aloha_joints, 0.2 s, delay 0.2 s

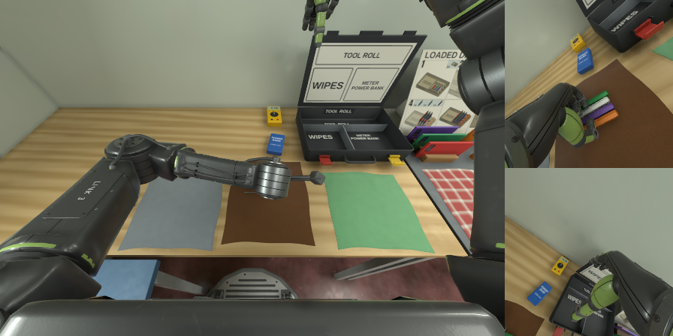R joints 109 23 -68 68 -111 97 -140, 599 -139 371, 0 0 -100, 100 0 0, 96, tips 15 -12 123, 21 106 124, 4 106 125, -13 107 122, -28 104 102. L joints 74 9 -93 113 37 -100 103, 403 -53 17, 1 -1 -100, -100 -3 -1, 11, tips 17 -28 106, 18 -66 108, 7 -43 74, -10 -41 66, -21 -39 60. Torso joints 342. Base. Head 0 52. Camera 98 -1 504, 61 0 -79, 0 -100 0
[1.298, 0.157, -1.629, 1.965, 0.638, -1.743, 1.789, 0.12, 0.017, -0.028, 0.106, 0.018, -0.066, 0.108, 0.007, -0.043, 0.074, -0.010, -0.041, 0.066, -0.021, -0.039, 0.060, 1.906, 0.405, -1.195, 1.181, -1.931, 1.685, -2.440, 1.00, 0.015, -0.012, 0.123, 0.021, 0.106, 0.124, 0.004, 0.106, 0.125, -0.013, 0.107, 0.122, -0.028, 0.104, 0.102, 0.342, 0.000, 0.000, 0.000, 0.002, 0.909]

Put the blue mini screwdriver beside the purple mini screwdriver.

[1.338, 0.256, -1.561, 2.063, 0.697, -1.774, 1.746, 0.12, 0.017, -0.028, 0.106, 0.018, -0.066, 0.108, 0.007, -0.043, 0.074, -0.010, -0.040, 0.065, -0.021, -0.039, 0.059, 1.906, 0.404, -1.195, 1.181, -1.931, 1.685, -2.440, 1.00, 0.015, -0.012, 0.123, 0.021, 0.106, 0.124, 0.004, 0.106, 0.125, -0.013, 0.107, 0.122, -0.028, 0.104, 0.102, 0.342, 0.000, 0.000, 0.000, 0.002, 0.909]
